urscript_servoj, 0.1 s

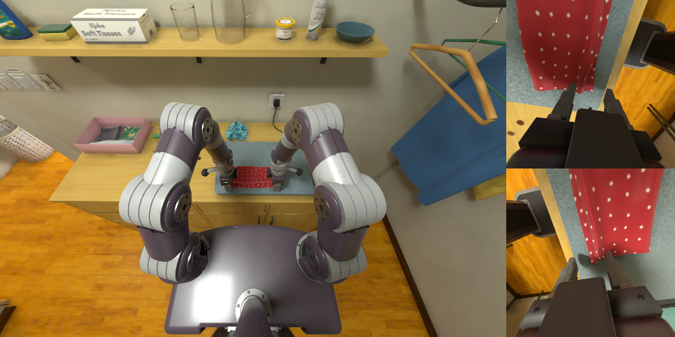R joints -14 26 38 99 -1 18 -75, 392 -106 950, 0 -1 -100, 100 0 0, 54. L joints -13 26 38 100 0 17 -77, 390 115 949, 0 0 -100, -100 0 0, 54. Torso joints 816. Base. Head 0 57. Camera 12 0 1678, 54 0 -84, 0 -100 0
servoj([-0.2485, 0.4530, 0.6557, 1.7255, -0.0208, 0.3123, -1.3041]) # right
rq_move(110) # right
servoj([-0.2222, 0.4457, 0.6570, 1.7473, 0.0017, 0.2934, -1.3482]) # left
rq_move(108) # left
set_torso([0.816])
set_base([0.000, 0.000, 0.0000])
set_head([0.0014, 1.0000])

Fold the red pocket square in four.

servoj([-0.2512, 0.4415, 0.6589, 1.7414, 0.0147, 0.3117, -1.3349]) # right
servoj([-0.2241, 0.4330, 0.6587, 1.7615, 0.0088, 0.2988, -1.3531]) # left
